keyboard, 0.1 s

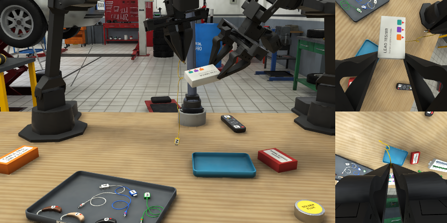R 37 100 797, 21 98 -5, 93 -19 32, 4. L 118 128 759, -53 84 13, -38 -37 85, 43. Camera 374, 0 29 96, 100 0 0

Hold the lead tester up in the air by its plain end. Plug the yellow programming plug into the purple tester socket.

R> x4 L> x10
